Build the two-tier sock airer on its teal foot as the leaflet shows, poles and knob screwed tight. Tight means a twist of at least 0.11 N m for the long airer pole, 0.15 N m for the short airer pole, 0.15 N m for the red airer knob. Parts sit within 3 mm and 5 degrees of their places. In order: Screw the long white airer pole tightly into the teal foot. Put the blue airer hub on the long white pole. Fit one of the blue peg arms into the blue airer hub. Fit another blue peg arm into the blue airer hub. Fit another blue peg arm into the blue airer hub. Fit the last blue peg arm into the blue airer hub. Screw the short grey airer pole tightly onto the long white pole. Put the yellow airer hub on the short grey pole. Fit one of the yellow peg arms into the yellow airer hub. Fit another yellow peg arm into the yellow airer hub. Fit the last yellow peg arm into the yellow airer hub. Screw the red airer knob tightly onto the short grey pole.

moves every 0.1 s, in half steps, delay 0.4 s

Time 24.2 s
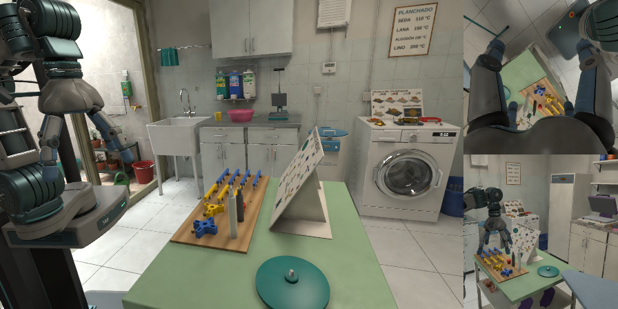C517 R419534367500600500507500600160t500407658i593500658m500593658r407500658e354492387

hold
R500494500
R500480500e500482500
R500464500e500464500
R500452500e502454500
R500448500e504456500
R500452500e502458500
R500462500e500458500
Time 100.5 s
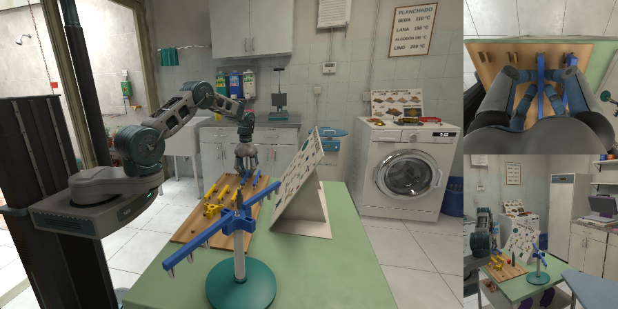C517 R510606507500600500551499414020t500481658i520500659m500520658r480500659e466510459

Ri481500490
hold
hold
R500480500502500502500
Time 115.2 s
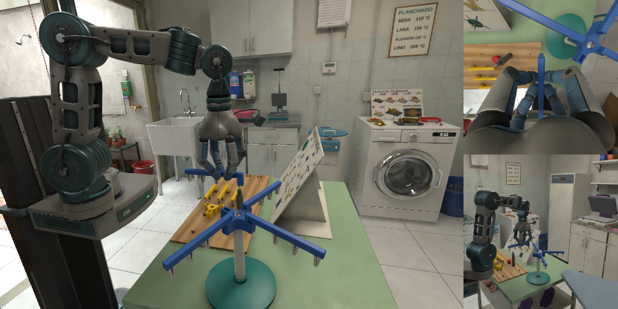C517 R490554384500600500408500460017t500483656i519500656m500519656r483500656e419476380

R497518486498514500500m501482490
R500512496m501482490
R500506500500502500500m501482490
Rm502481490
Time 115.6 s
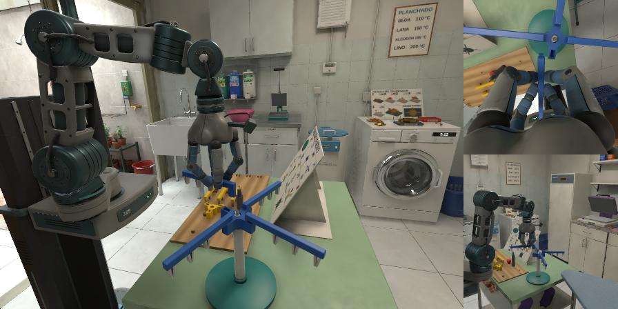C517 R487555374500600500401500485017t500483656i519500656m500519656r483500656e416476377

R500500500m502482490
Rm502482490
Rm502482490
Rm502482490
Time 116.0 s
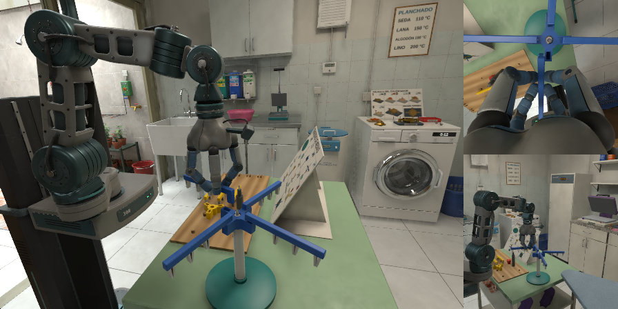C517 R487557373500600500401500488016t500483656i519500656m500519656r483500656e416476377

R495500492m502482490
R489500485500502502500m502482490
R488502483m502482490
R493506489500500500500m502482490
R497508494m502482490
R498506498m502482490
R500508500m502482490
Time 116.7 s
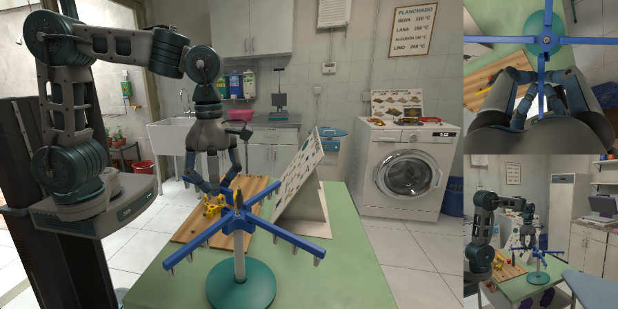C517 R485557371500600500401500489016t500483656i519500656m500519656r483500656e415476377

R500512500m502482490
R500518500m502482490
R498522500m502482490
R500524500m502481490
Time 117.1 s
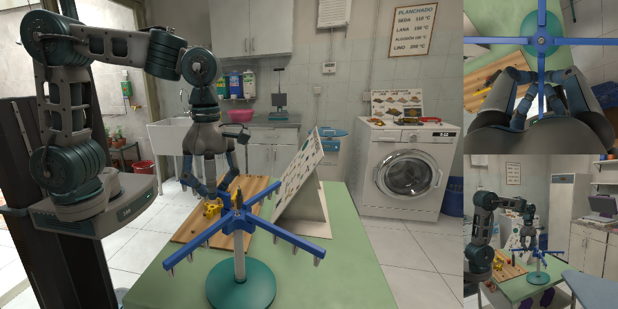C517 R485558370500600500401500489016t500483656i519500656m500519656r483500656e415476376

R500524500m502482490
R500514500m502482490
R500506500m502482490
Rm502482490
